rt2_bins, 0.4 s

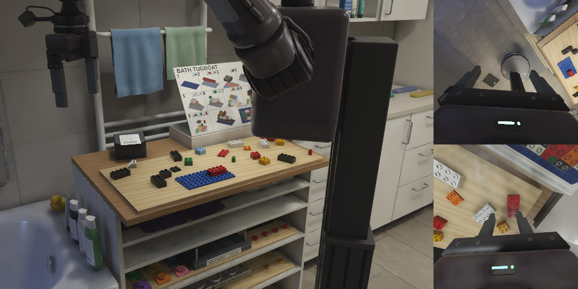R 159 -756 81, -1 -3 -100, -25 -97 3, 46. L 470 208 424, 0 0 -100, 0 -100 0, 110. Base. Camera 29 937 618, 19 -92 -35, -98 -21 1

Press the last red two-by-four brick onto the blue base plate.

0 126 117 126 133 127 118 146 128 128 128 128 128 128 0 128 128 128
